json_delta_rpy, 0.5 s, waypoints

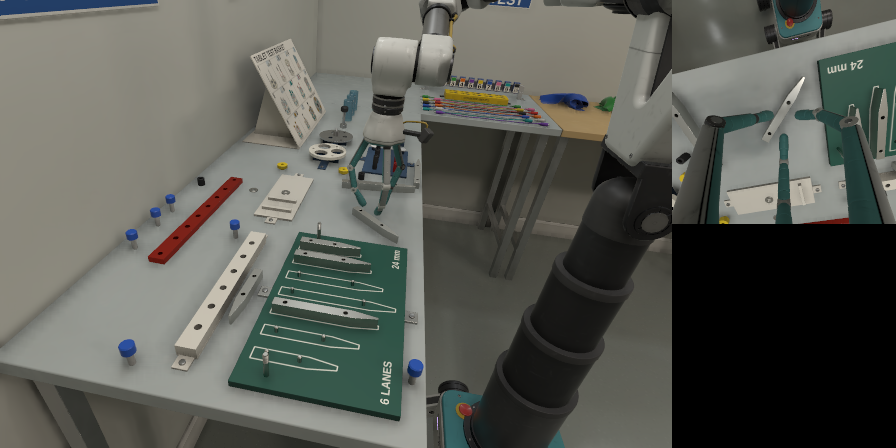R 395 -153 61, -1 1 -100, 68 73 0, 38, tips 0 -25 200, 22 13 200, -22 12 200. Base. Camera 378 591 473, 11 -84 -54, -98 -17 7

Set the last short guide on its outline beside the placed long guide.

{"arm": {"position": {"x": 2.0, "y": -0.7, "z": -45.3}, "rotation": {"roll": -0.6, "pitch": -0.1, "yaw": -0.8}, "thumb": {"thumb_x": 0.0, "thumb_y": -0.1, "thumb_z": 0.0}, "index": {"index_x": 0.0, "index_y": -0.1, "index_z": 0.1}, "middle": {"middle_x": 0.1, "middle_y": -0.1, "middle_z": 0.1}}}
